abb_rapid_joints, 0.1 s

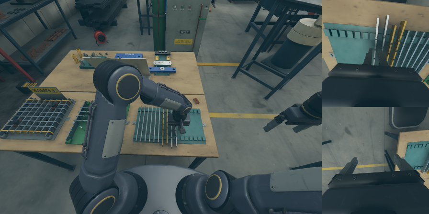R joints 21 -1 -18 98 -17 71 -36, 294 -489 259, 0 0 -100, 0 100 0, 110. L joints -39 53 2 98 -24 45 60, 381 -80 71, 0 0 -100, 1 100 0, 17. Torso joints 521. Base. Camera 46 0 723, 60 2 -80, 3 -100 0
T_ROB_R: MoveAbsJ [21.2,-1.1,-18.5,98.1,-16.6,70.6,-35.9], vmax, fine, tool0;
T_ROB_R: g_MoveTo 110.0;
T_ROB_L: MoveAbsJ [-39.2,53.2,1.7,98.1,-23.9,44.6,59.6], vmax, fine, tool0;
T_ROB_L: g_MoveTo 16.8;
Set_torso [521.5];
Set_base [0.0,0.0,0.0];

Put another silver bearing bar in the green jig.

T_ROB_L: MoveAbsJ [-36.3,57.0,1.4,92.6,-24.2,45.6,56.3], vmax, fine, tool0;
Set_base [0.0,-0.1,0.0];
